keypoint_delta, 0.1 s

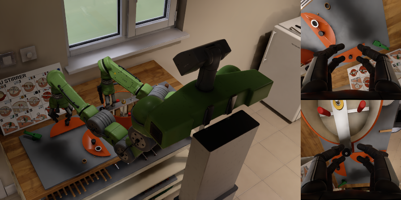R -157 1180 1316, -1 100 0, 50 0 -87, 30, tips 18 -23 147, 18 23 147, -18 23 147, -18 -23 147. L -373 1163 1168, 0 100 0, -100 0 -10, 30, tips 18 23 146, 18 -23 147, -18 -23 146, -18 23 147. Base. Camera 1367, 4 65 76, 100 -7 0

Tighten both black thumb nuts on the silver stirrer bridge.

R489505501505499495500499503t500500500i500500500m500500500r500500500 L489506501507501499498500499t500501500i500500500m500500500r500500500 B515516500
